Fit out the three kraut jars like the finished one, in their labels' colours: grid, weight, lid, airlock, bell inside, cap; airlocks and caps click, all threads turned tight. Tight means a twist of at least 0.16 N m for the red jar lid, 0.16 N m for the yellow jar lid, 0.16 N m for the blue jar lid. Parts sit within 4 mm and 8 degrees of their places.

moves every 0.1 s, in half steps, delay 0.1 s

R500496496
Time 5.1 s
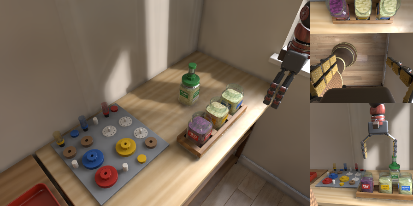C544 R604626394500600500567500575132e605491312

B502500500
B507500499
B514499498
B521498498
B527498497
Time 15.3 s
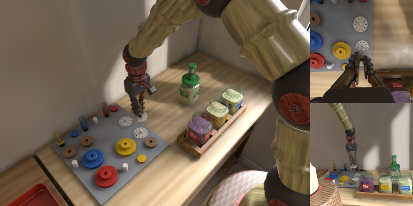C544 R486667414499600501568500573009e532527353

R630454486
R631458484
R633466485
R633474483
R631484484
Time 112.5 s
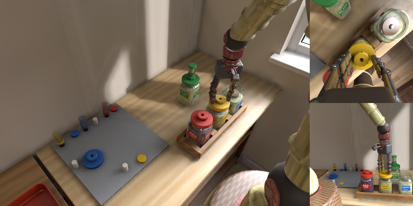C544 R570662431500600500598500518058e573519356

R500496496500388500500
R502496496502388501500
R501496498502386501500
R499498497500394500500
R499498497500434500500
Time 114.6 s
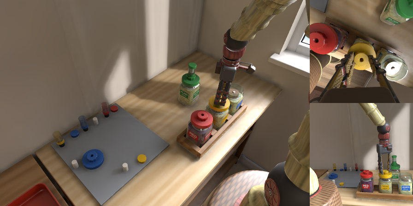C544 R570662430500600500546500589042e573519356

R500498496500608500500
R500498496500610500500
R500498496500610500500
R500498496500608500500
R499498497500608500500
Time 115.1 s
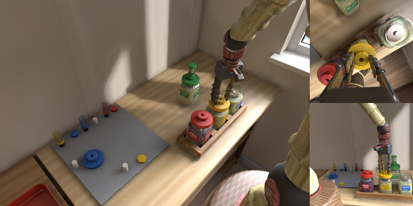C544 R570662430500600500599500517042e573519356

R499498497500608500500
R499498497500610500500
R501498498500610500500
R501498498500608500500
R501498498500608500500
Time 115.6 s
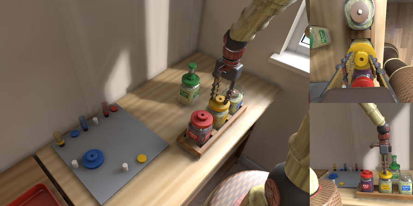C544 R570663430500600500565500424040e573519356

R502498496500610500500
R500498496500610500500
R500498496500606500500
R500498496500596500500
R500498496500584500500
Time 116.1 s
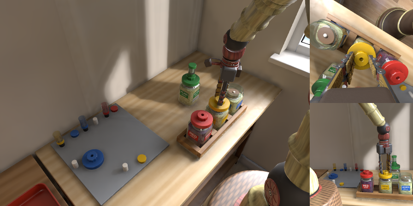C544 R570663430500600500470500405040e573519356

R500498496500566500500
R500498496500550500500
R500498496500530500500
hold
hold
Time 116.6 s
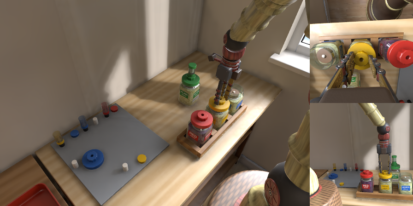C544 R570663430500600500430500428040e573519356

R500498496500500500523
hold
hold
hold
hold
hold
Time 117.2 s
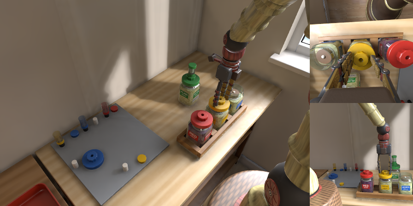C544 R570663430500600500430500428062e573519356

hold
R501496498
R501492498
R501474498
R498456495
R479450487
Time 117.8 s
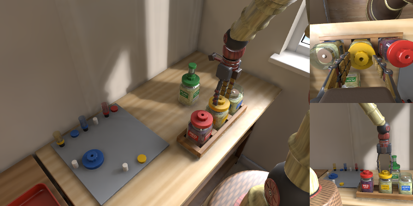C544 R570660431500600500430500428063e573517353

R456456481
R424476470
R395496460
R382512454
R381520454500494500500
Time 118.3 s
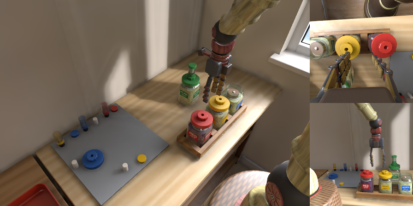C544 R554654424500600500430501428063e567513347

R381526452499464502500
R383530453499430502500
R383532453499408502500
R383532453498400504500
R382534455498398504500
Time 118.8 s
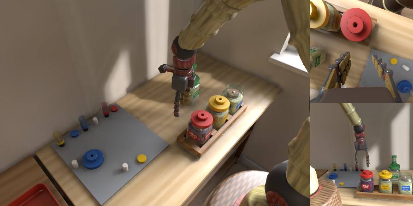C544 R522661412502600501468501405063e552516346

R382536455499396502500
R382536454499396502500
R383536453498396504500
R385536453498396504500
R384536455498396504500
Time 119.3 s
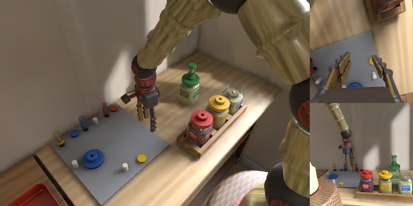C544 R486673399501600501567500426063e530525347

R384536455499396502500
R384536455499396502500
R384536455498396504500
R385534458498398504500
R393530461499402502500
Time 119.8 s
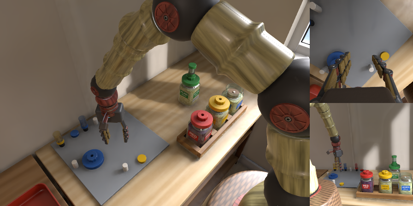C544 R457682388501600500600499505063e514534345

R405526464499412502500
R428518474498436504500
R459508485498460504500
R483500495498480504500
hold
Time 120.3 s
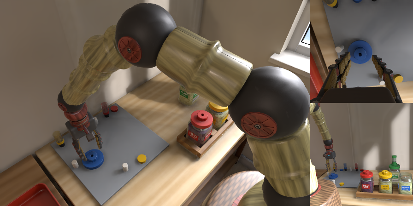C544 R435689379501600500574499567063e500545342

hold
hold
hold
hold
R504498502
R506498502
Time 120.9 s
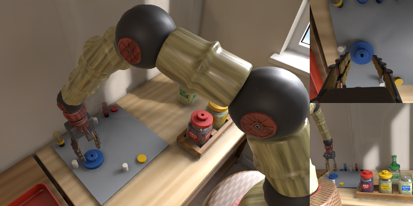C544 R434689379500600500573500569063e500545342

hold
hold
hold
R502512501
R502528501
R504540500
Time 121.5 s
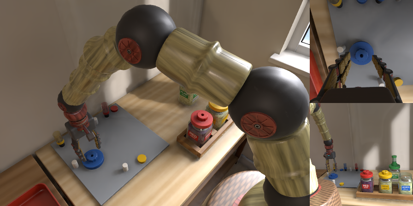C544 R434691380500600500573500569063e499548343

R504536502502500501500
R504522500
hold
hold
hold
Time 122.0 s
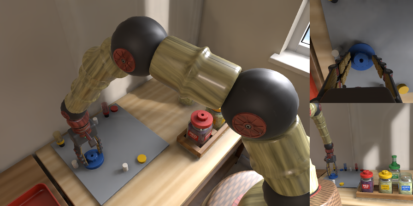C544 R434698380500600500573500569063e497551344

R502496501500500500467
hold
hold
hold
hold
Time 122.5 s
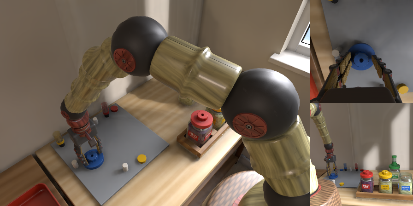C544 R434698380500600500573500569055e497551344

hold
hold
hold
R503494499
R503486499
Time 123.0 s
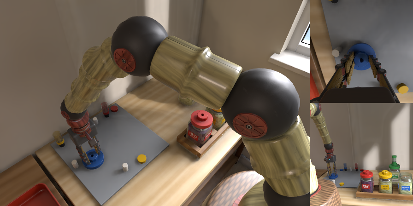C544 R434698380500600500573500569043e497551344

R506474501500498500500
R515444506500488500500
R530416511500476500500
R555402523500468500500
R583406535498464499500
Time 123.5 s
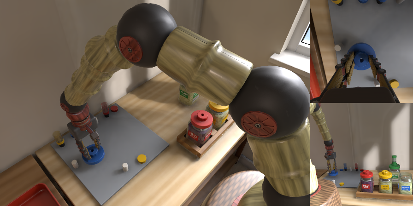C544 R438684381499600501563500577042e506539342

R601418543498462499500
R608432548499462497500
R612444549499462497500
R615450551499462497500
R620454551501462498500
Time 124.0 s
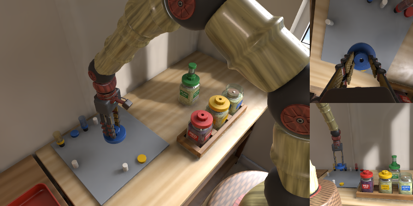C544 R462667392499600500536501593042e523526343

R622458552501460498500
R623464552501460498500
R623468552502462496500
R623470554502462496500
R623472554501462498500
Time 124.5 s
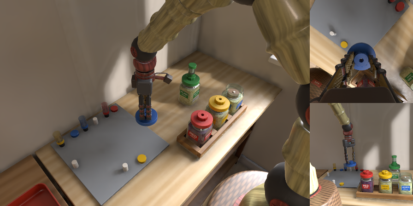C544 R497656408499600500497500600042e545516344

R624476555501462498500
R625478553501462498500
R625480553502462496500
R623484552502462496500
R623486552501460498500
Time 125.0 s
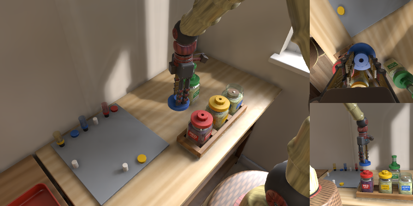C544 R527651421499600500465500594042e557514346

R623488552501460498500
R625492553501462498500
R624494555502462496500
R623498552502462496500
R622502552501462498500
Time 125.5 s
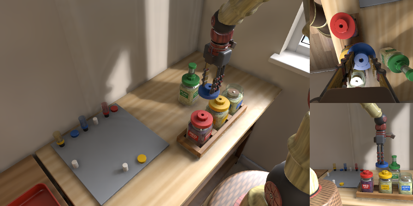C544 R563649438499600499431500572042e572516355

R615508547501464498500
R604516542503468499500
R573520529503476497500
R539520515502484496500
R514510504
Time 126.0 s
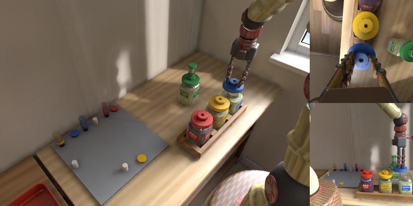C544 R589653449499600499414500550042e581522364

R503502497
R502496496502500501500
hold
hold
hold
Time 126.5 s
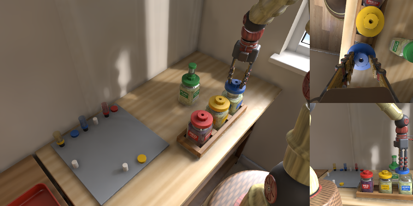C544 R590654449500600500413500549042e581523364

hold
R497496497
R496496494
hold
hold
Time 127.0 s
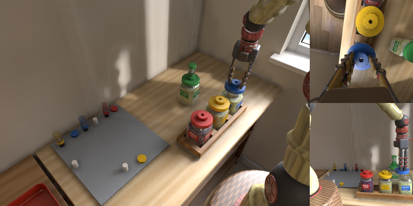C544 R589654449500600500413500549042e581523364

hold
R505500504
R508504512
R511512520
R514520523
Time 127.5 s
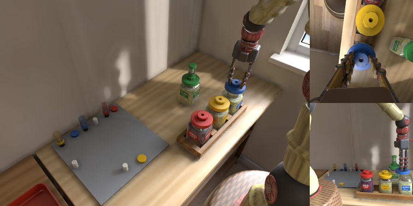C544 R590655451500600500413500549042e582525367

R510524513
R504520502
R500510496
hold
hold
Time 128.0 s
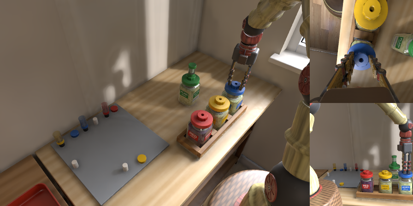C544 R592661454500600500413500549042e583528370

hold
R501502498
R502506496500508500500
R500504496500548500500
R499502497500590500500
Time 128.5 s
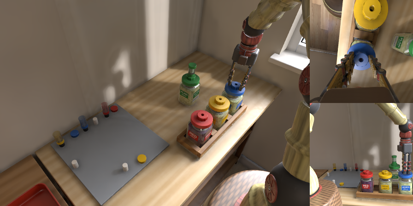C544 R592662454500600500414500551042e583528371

R500502496500610500500
R500502496500616500500
R500502496498616499500
R500502496498616499500
R498502495500616500500
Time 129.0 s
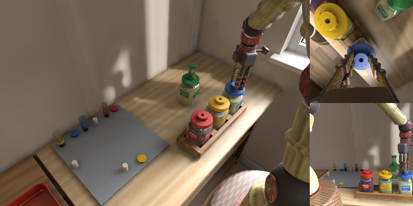C544 R592662454500600500493500600042e583528371

R498502495500616500500
R498502495500616500500
R498502495500616500500
R497502497499616502500
R497500497500616500500
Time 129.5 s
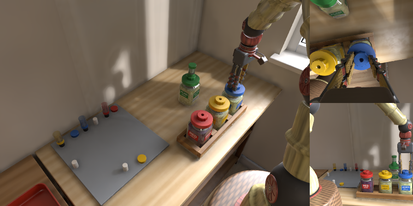C544 R593662454500600500590500543042e583528371

R497500497500616500500
R497500497500616500500
R497500497502616501500
R497500497502616501500
R497500497500616500500
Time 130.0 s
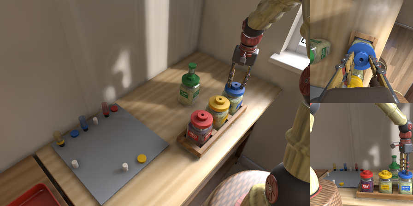C544 R593662454500600500586500450042e583528371

R497500497500616500500
R497500497500616500500
R496500498500616500500
R496500498500616500500
R498500499500616500500
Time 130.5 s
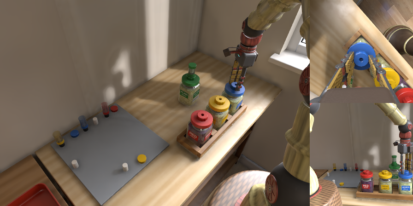C544 R592662454500600500496500400042e583529371

R499498497500616500500
R499498497502616501500
R499498497502616501500
R499498497500608500500
R499498497500568500500
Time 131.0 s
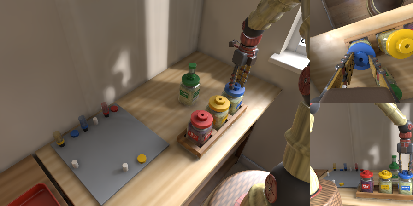C544 R592663454500600500406500466042e583529371

hold
hold
hold
R499498497500500500517
hold
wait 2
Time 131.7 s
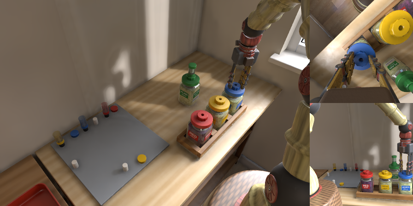C544 R592663454500600499401500485042e583529371

hold
hold
hold
hold
R502496496500476500500
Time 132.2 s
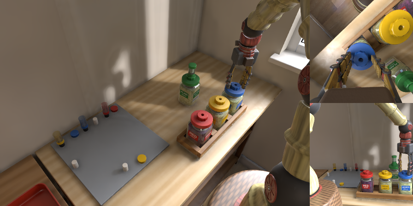C544 R592663454500600499401500485059e583529371

R502496496500430500500
R499496497502398501500
R499496497502388501500
R500496496500386500500
R500496496500386500500
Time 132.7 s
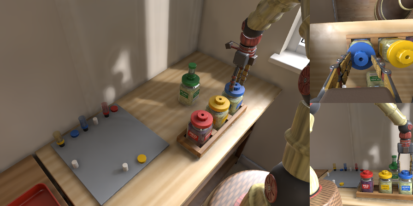C544 R592663454500600500439500421059e583529371

R501496498500386500500
R501496498500388500500
R502496496500388500500
R500496496500388500500
R500496496500386500500
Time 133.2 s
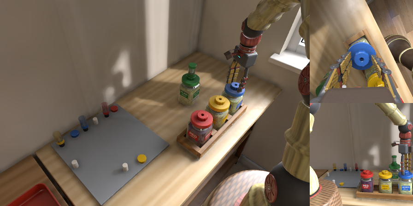C544 R592663454500600500541500409059e583528371

R499496497500386500500
R501498498500388500500
R501498498500388500500
R502496496500388500500
R500496496500386500500
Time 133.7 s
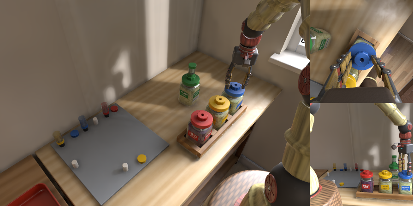C544 R592663454500600500600500502059e583528371

R500496496500386500500
R499496497500388500500
R501496498500388500500
R501496498500388500500
R500496496500412500500
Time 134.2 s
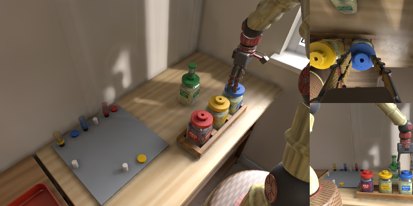C544 R592663454500600500546500589059e583529371

R500496496500458500500
R500496496500490500500
hold
hold
R501496498500500500472
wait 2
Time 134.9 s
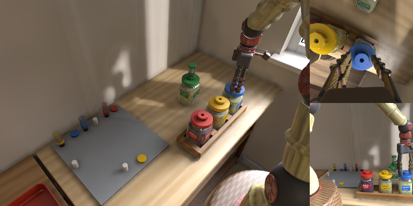C544 R592663454500600500528500596059e583529371

hold
hold
hold
hold
hold
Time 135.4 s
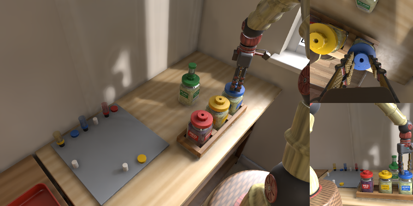C544 R592663454500600500528500596042e583529371

hold
hold
R500498496502526501500
R500498496502570501500
R500498496500598500500
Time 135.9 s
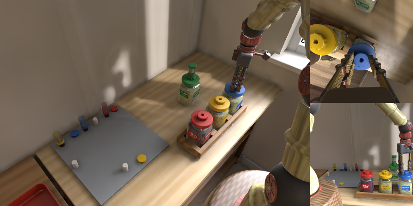C544 R592663454500600500535500594041e583528371

R500498496500606500500
R500498496500608500500
R500498496500610500500
R498498495500610500500
R498498495500610500500
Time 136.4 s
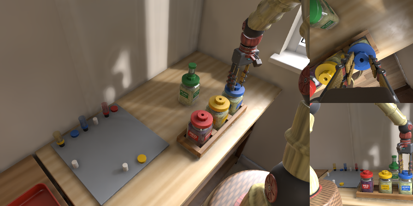C544 R592663454500600500599500512041e583528371

R498498495500608500500
R497498497500608500500
R499498497500610500500
R499498497500610500500
R499498497500608500500
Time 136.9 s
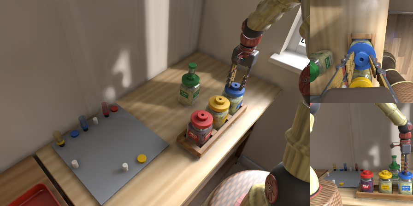C544 R592663454500600500569500428041e583529371

R499498497500608500500
R499498497500610500500
R499498497500610500500
R499498497500602500500
R499498497500590500500
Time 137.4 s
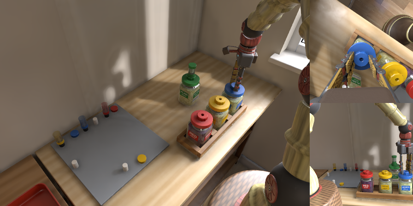C544 R592663454500600500464500407041e583529372

R499498497500576500500
R499498497500560500500
R497498497500540500500
R497498497500520500500
hold
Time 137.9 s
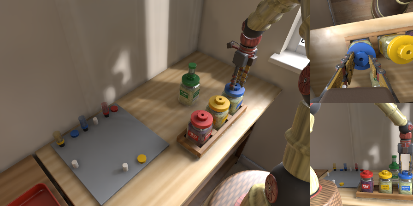C544 R592663454500600500421500438041e583529372

R500498496
hold
R500496496500500500500
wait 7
R500496496500500500517
hold
hold
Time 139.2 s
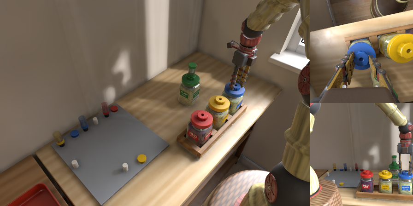C544 R592663454500600500421500439041e583529371

hold
hold
hold
R501492498
R501474498502504501500
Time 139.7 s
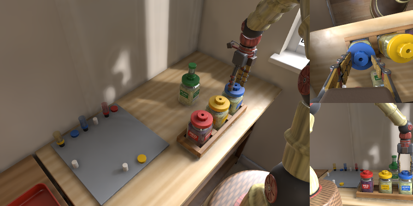C544 R592663454500600499421500439058e583529372

R495454496502500501500
R473448493500480500500
R445454492500458500500
R406476491500438500500
R379494492500426500500
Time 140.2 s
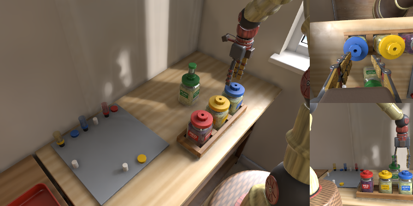C544 R584653453500600500435500424058e580524367

R368510489500420500500
R366516489499418502500
R368522488499418502500
R368524488499420502500
R368524488499420502500
